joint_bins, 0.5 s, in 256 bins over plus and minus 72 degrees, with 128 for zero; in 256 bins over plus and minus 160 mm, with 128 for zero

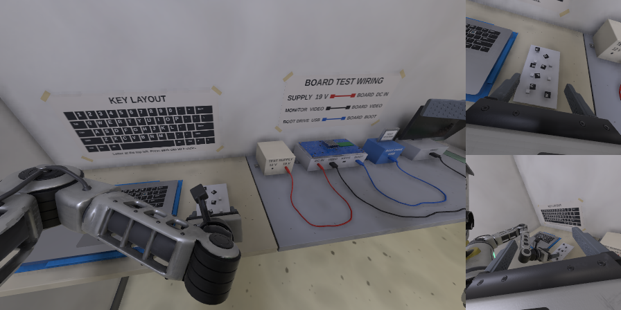R joints 16 44 69 144 -53 89 15, 228 -251 382, 62 79 -7, 78 -62 -11, 110. L joints 79 10 -105 128 -156 109 114, 380 0 74, 79 0 -61, 0 -100 0, 89. Torso joints 397. Base. Camera 127 -13 437, 81 -12 -57, -15 -99 0

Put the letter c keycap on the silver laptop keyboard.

128 128 128 128 128 128 128 255 135 130 120 120 141 116 139 69 129 128 128 128
